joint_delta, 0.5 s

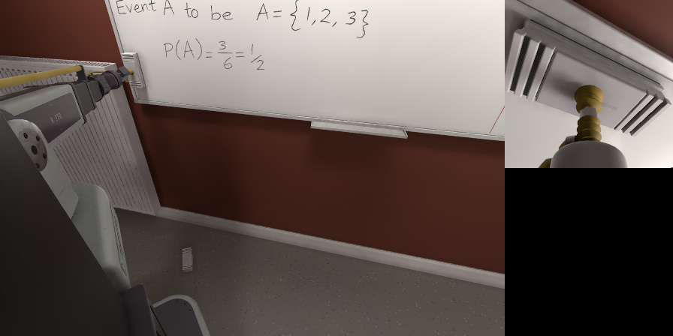R joints 13 80 111 111 -106 -33 -23, 859 -298 993, 71 -71 0, 47 47 75, 0. Torso joints 612. Camera -337 -192 1275, 70 -41 -59, -51 -86 0

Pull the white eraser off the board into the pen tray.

R492505481481592499429500
